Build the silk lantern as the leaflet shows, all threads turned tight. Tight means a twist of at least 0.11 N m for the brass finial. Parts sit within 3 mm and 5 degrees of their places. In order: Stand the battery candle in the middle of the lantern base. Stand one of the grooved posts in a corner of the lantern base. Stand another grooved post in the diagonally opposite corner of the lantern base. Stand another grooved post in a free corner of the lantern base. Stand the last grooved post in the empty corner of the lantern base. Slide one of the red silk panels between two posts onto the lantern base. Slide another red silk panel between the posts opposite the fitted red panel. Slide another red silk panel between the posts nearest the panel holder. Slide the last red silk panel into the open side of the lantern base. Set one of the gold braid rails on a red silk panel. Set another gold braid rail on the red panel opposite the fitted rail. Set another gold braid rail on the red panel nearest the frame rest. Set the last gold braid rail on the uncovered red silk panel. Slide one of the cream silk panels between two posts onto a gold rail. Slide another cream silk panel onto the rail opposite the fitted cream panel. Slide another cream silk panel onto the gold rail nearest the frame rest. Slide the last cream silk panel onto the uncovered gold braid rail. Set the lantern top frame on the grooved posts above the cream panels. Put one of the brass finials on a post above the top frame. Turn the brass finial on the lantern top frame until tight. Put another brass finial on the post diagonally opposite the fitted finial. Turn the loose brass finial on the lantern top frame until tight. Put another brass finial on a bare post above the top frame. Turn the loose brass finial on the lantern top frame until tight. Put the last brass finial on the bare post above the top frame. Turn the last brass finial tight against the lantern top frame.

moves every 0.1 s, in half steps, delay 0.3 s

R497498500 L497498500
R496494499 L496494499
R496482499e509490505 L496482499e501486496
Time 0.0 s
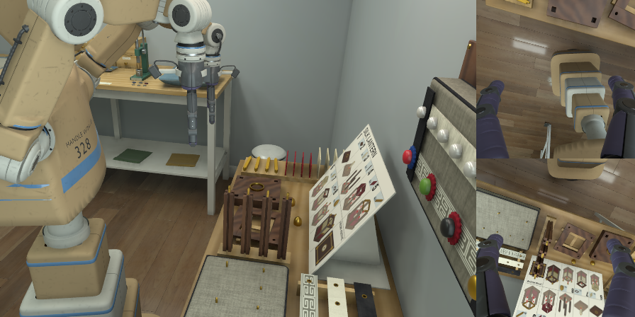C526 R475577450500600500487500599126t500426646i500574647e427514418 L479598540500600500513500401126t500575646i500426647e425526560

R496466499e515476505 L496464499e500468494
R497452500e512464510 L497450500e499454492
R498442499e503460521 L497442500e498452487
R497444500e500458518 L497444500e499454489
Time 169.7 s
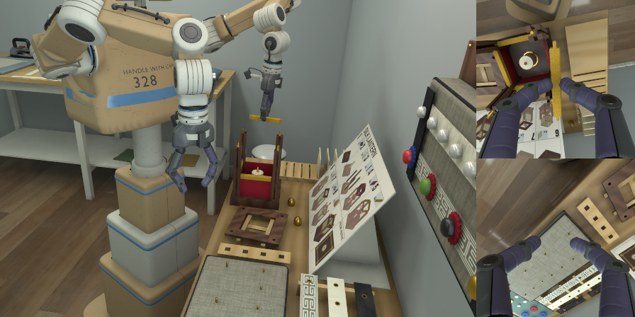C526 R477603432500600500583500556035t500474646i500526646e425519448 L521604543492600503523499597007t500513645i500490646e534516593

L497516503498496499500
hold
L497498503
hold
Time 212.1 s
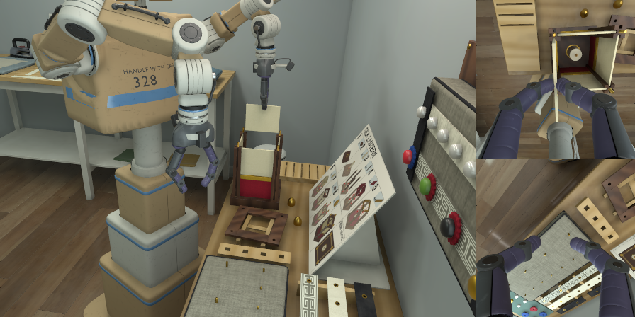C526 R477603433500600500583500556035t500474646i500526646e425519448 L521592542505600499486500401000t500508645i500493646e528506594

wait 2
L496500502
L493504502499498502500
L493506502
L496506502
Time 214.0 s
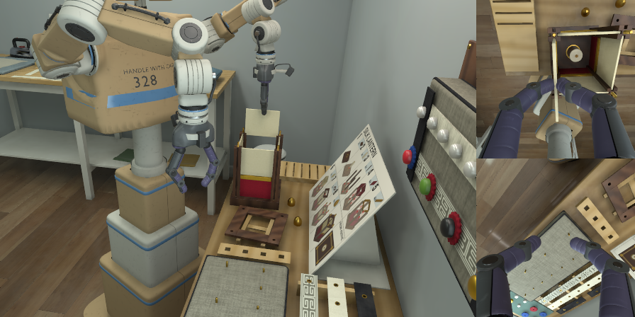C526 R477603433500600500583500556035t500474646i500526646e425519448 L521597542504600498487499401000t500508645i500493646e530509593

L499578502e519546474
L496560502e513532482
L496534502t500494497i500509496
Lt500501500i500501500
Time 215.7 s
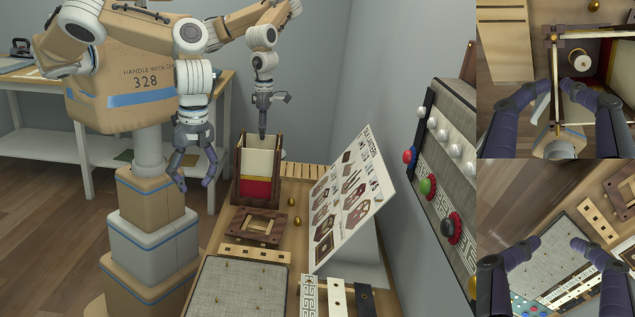C526 R478603433500600500583500556035t500474646i500526646e425519448 L521615542504600498487498401010t500513645i500487646e534519588

L499460502
hold
hold
hold
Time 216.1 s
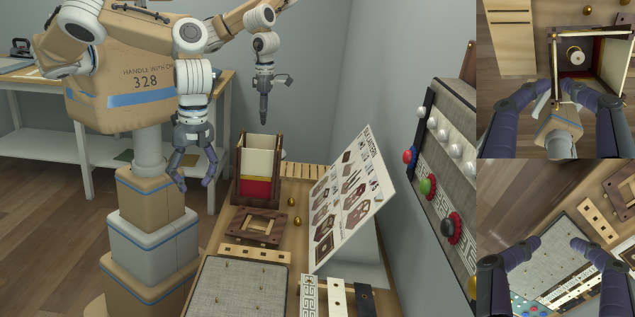C526 R477603433500600500583500556035t500474646i500526646e425519448 L521602542504600497487498401011t500514645i500487646e531512593

hold
B505498500
B513496500
B518495500
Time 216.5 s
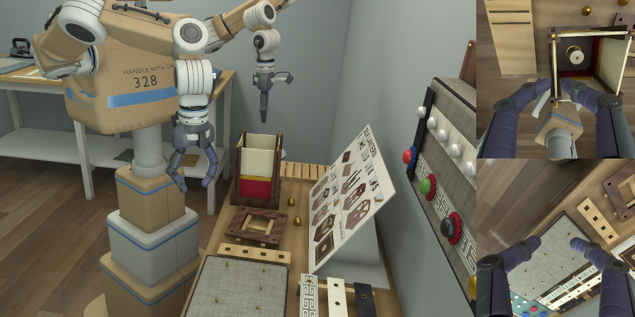C526 R477603433500600500583500556035t500474646i500526646e425519448 L521602542504600498487498401011t500514645i500487646e531512592

B516496500
hold
hold
hold
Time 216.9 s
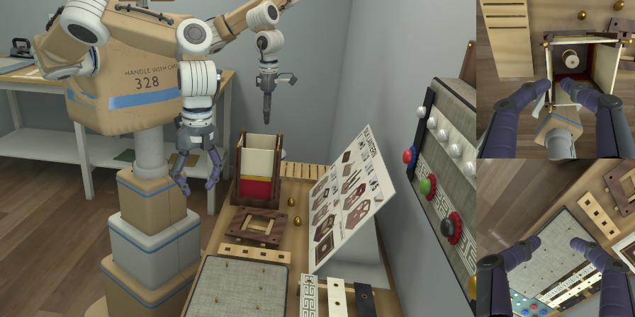C526 R481604427499600501583500556035t500474646i500526646e429519443 L525602536503600498487498401011t500514645i500487646e535512587

hold
hold
hold
hold
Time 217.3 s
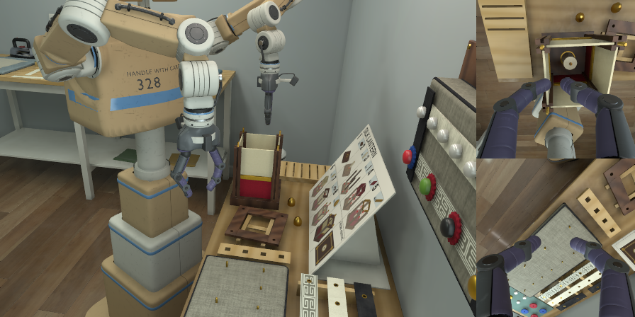C526 R481603428500600500583500556035t500474646i500526646e428519442 L524602537504600497487498401011t500514645i500487646e535512587

hold
L496496499t500502500i500498500
L493492471500502500500t500514500i500486500
L492486435502504501500
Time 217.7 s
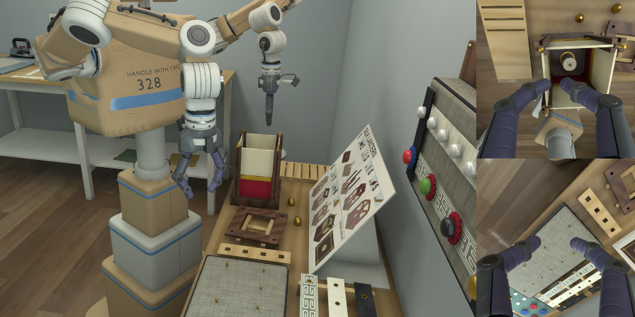C526 R481603427500600500583500556035t500474646i500526646e428519442 L525602536504600498487498401011t500514645i500487646e535512587

L489478402502504501500
L488476382500506500500t500504500
L485494385500506500500
L488518395499506502500
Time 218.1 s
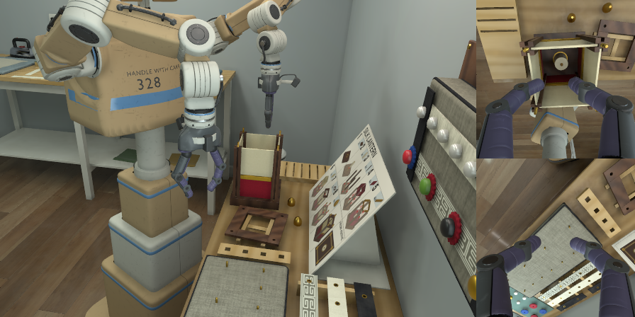C526 R481603428500600500583500556035t500474646i500526646e429519442 L524600524503600499485499401036t500527645i500475646e531511576

L491558416499506502500
R499498504 L493592434497506500500
L495616456498508499500
L498628472498508499500
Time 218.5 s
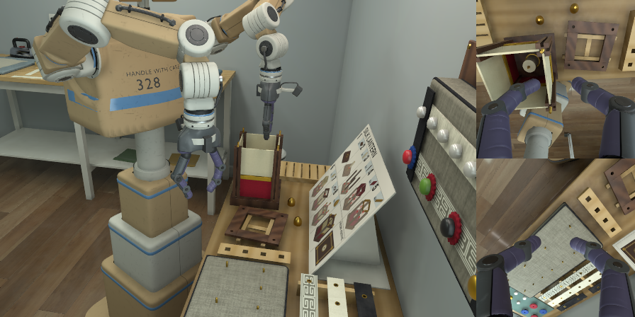C526 R481603427500600500583500556035t500474646i500526646e428519442 L521604502501600500481500402039t500528646i500473646e522517556

L499636486499506502500
L500632494499506502500
L500624500498506499500e495604478
L500608503498506499500e492602488
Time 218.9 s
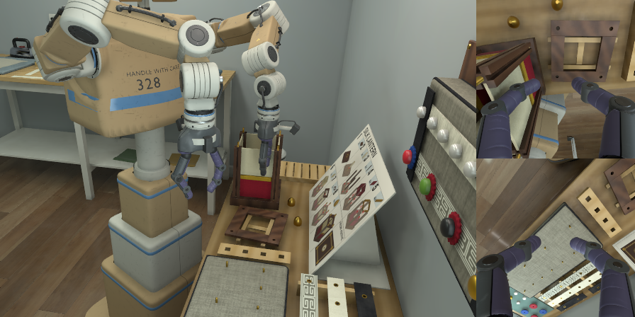C526 R481603427500600500583500556035t500474646i500526646e428519442 L521629494500600500476500403039t500528646i500473646e520535545

L499582504e490580494
L500552506e490552497
L500526506e494532498
hold
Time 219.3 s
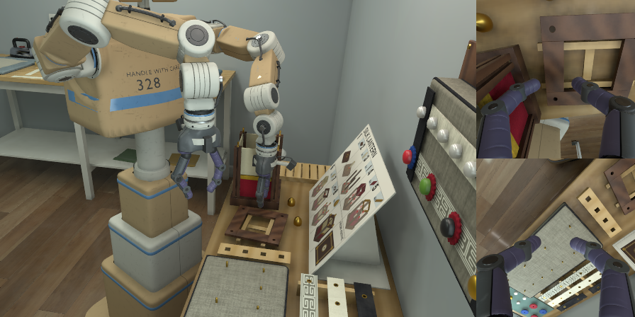C526 R481603427500600500583500556035t500474646i500526646e428519442 L521652494500600501473500404039t500528646i500473646e518553541

hold
hold
hold
hold
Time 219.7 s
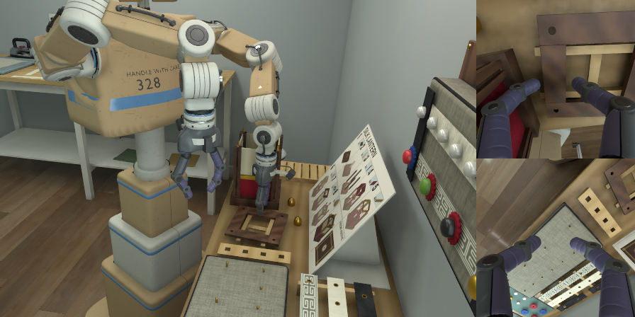C526 R481603427500600500583500556035t500474646i500526646e428519442 L521656494500600500472500404039t500528646i500473646e518557541

L499496507
hold
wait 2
L500504506500502500500
L502512504
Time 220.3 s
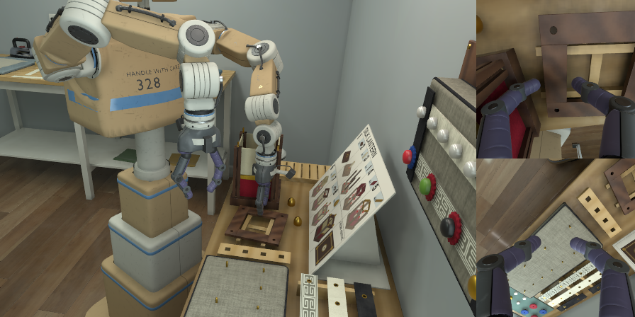C526 R481603427500600500583500556035t500474646i500526646e428519442 L521655494500600500473500404039t500528646i500473646e518557542

L500518503
L499518504t500496500i500505500
L499516504
L499510504t500496500
L497504503t500496500i500505500
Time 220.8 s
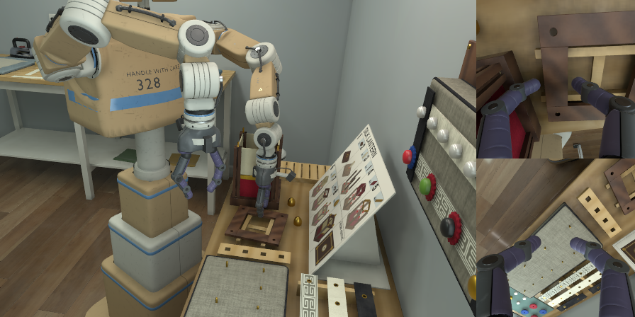C526 R481603427500600500583500556035t500474646i500526646e428519442 L521659494500600500472500404039t500528646i500473646e517559541

Lt500496500i500505500
Lt500498500i500505499
L499496504t500490497i500517494
L499492504t500482493i500528487
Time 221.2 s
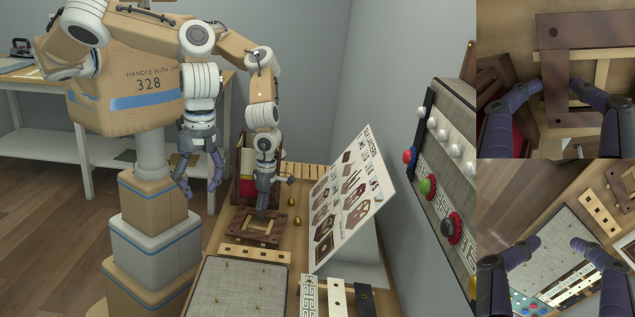C526 R481603427500600500583500556035t500474646i500526646e428519442 L521661494500600500472500404030t500524646i500477647e516561541

L499468504t500479491i500530485
L499436504500498500500t500478491i500531486
L499402504i500529487
L499382504499496502500
L499368507500494503500
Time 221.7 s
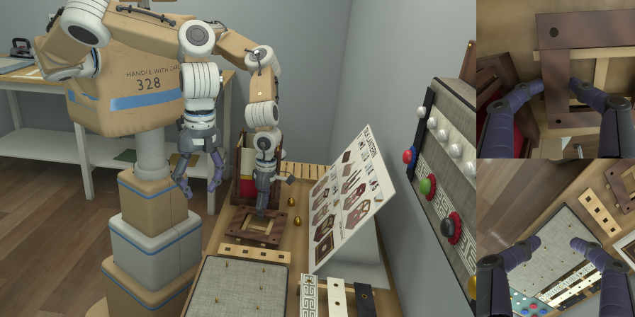C526 R481603427500600500583500556035t500474646i500526646e428519442 L521657494500600500472500404026t500523646i500480645e518556542

L498370511502494501500
L499368517502494501500
L498370524502494501500e495406527
L497370537502494501500e494402537
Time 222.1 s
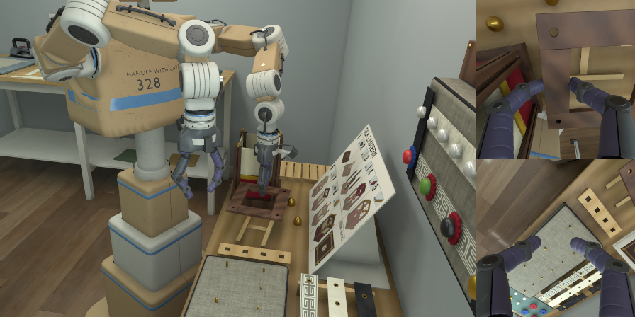C526 R481603427500600500583500556035t500474646i500526646e428519442 L521633494500600500475500403026t500522646i500480645e522539546

L497382553e496404551
L497400574500494500500e510418569
L497424592e521434583
L497458611502494501500e532454595
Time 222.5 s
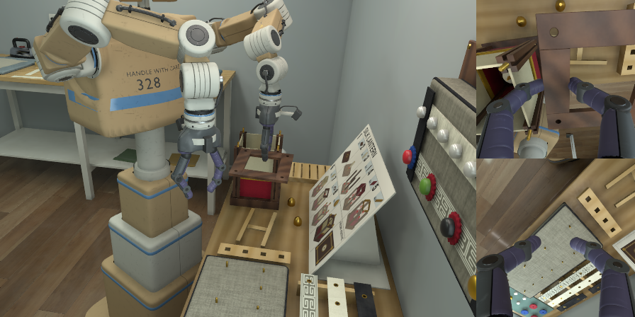C526 R481603427500600500583500556035t500474646i500526646e428519442 L521607500500600500479500402026t500522646i500480645e522519555

L496488625503494503500e539476602
L494512627503494503500e545498599
L495526617502496501500e541512590
L496538591502496501500
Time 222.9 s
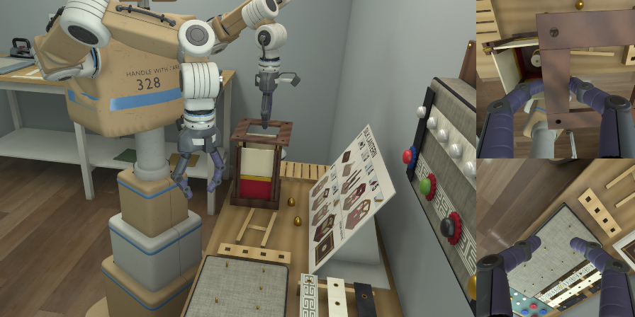C526 R481603427500600500583500556035t500474646i500526646e429519442 L521594519501600499482500402026t500522646i500480645e529509575

L496546563502496501500
L497546531
L497540510
L496524502
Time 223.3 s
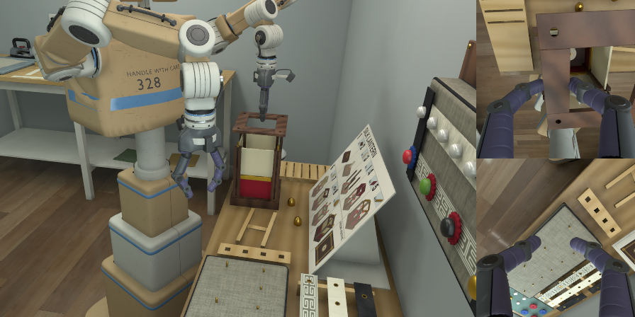C526 R481603428500600500583500556035t500474646i500526646e429519442 L520601540500600500485500401026t500522646i500480645e536512589

hold
L496498502
hold
hold
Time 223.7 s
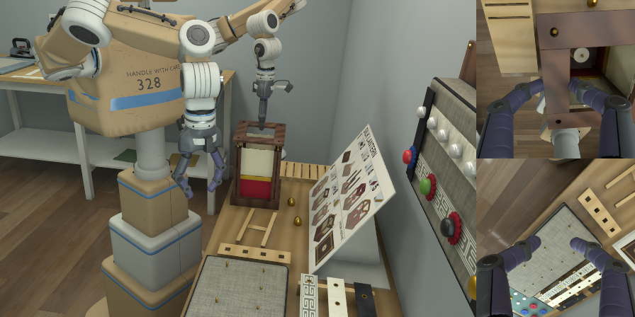C526 R481603427500600500583500556035t500474646i500526646e429519442 L520608542500600500486500401026t500522646i500480645e538516588

hold
hold
L497498497
hold
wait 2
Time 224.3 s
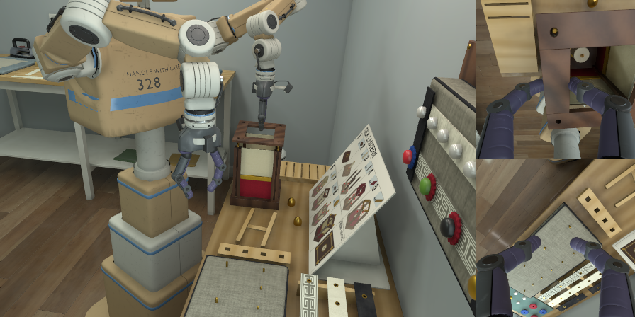C526 R481603427500600500583500556035t500474646i500526646e429519442 L520608542500600500486500401026t500522646i500480645e538516588

hold
L499500504494500500500
L499504504490498499500
L499508504
L497508503497500500500
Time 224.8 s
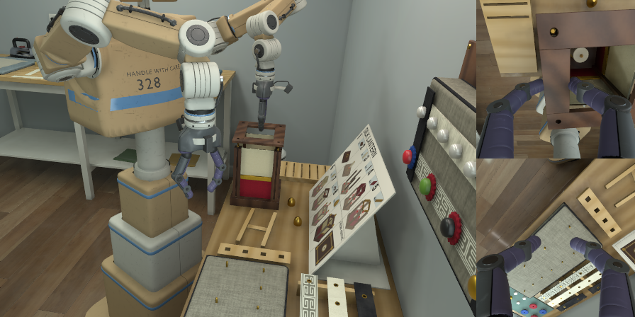C526 R481603427500600500583500556035t500474646i500526646e429519442 L520608542500600500486500401026t500522646i500480645e538516589

L496508502
L497508500
L497508500498500499500
L499508502
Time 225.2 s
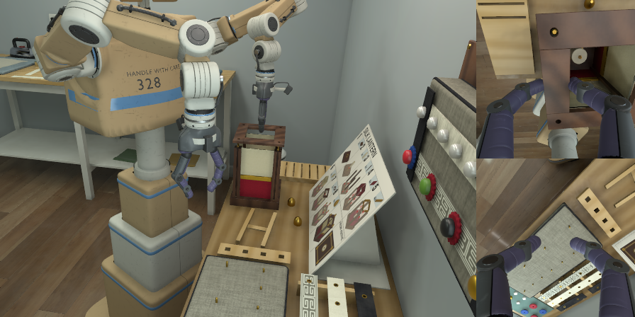C526 R481603427500600500583500556035t500474646i500526646e429519442 L520610542500600496486496401026t500522646i500480645e539518590

L497508503
L497508500
L497508500t500477490i500528488
L497506500
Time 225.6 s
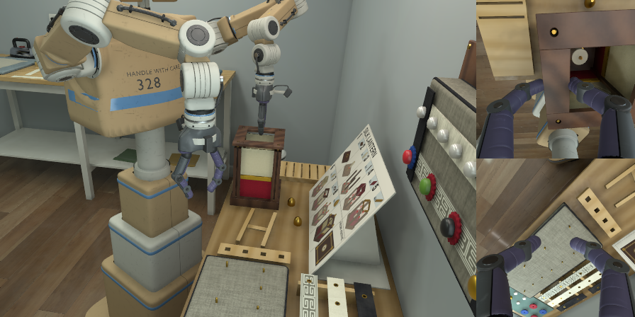C526 R481603427500600500583500556035t500474646i500526646e429519442 L520613542500600496486496401026t500522646i500480645e540519590

hold
L496500502
L499498502
L499496502
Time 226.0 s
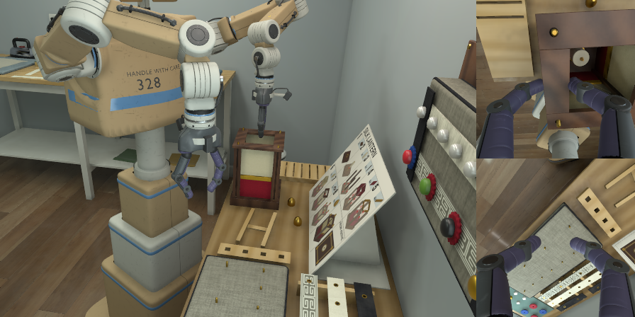C526 R481603427500600500583500556035t500474646i500526646e429519442 L520615542500600496486496401026t500522645i500480646e540520589

hold
hold
hold
hold
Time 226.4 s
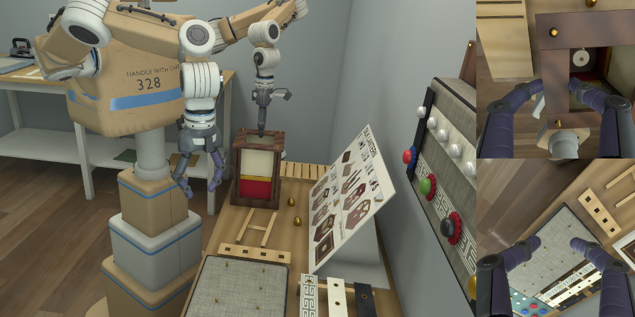C526 R481603427500600500583500556035t500474646i500526646e429519442 L520615542500600496486496401026t500522645i500480646e540520589

L497498500t500485495i500520493
Lt500496499i500505499
Lt500502500i500499500
Lt500503500i500497500
Lt500506500i500493500
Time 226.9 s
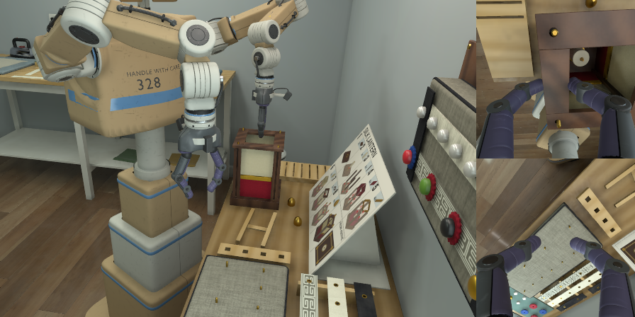C526 R481603427500600500583500556035t500474646i500526646e429519442 L520615542500600496486496401026t500522645i500479646e540521589

Lt500508500i500491500
Lt500505500
Li500496500
L496488502
